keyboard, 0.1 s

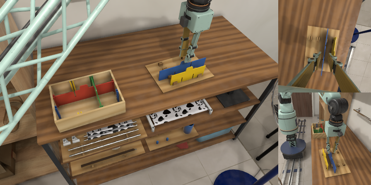R 233 651 805, -1 100 0, 40 0 -92, 32. Camera 784, 1 76 66, 100 -2 0

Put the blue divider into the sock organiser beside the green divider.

-
